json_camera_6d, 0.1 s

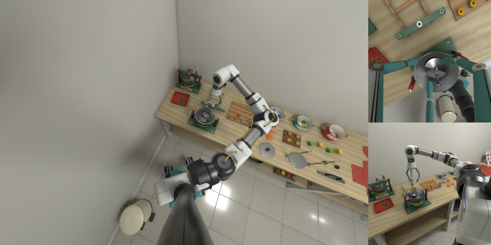R 216 -152 987, 0 40 91, 12 91 -40, 64, tips 0 -38 200, 33 19 200, -33 19 199. Camera 1893, 0 -40 -92
{"arm": {"position": [0.216, -0.152, 0.987], "rotation": [0.993, -0.105, 0.047, 0.115, 0.909, -0.401], "gripper": 0.064, "thumb": [0.000, -0.038, 0.200], "index": [0.033, 0.019, 0.200], "middle": [-0.033, 0.019, 0.199]}}

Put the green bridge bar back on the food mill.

{"arm": {"position": [0.238, -0.172, 1.028], "rotation": [0.765, -0.591, 0.257, 0.644, 0.701, -0.305], "gripper": 0.064, "thumb": [0.000, -0.038, 0.200], "index": [0.033, 0.019, 0.200], "middle": [-0.033, 0.020, 0.199]}}
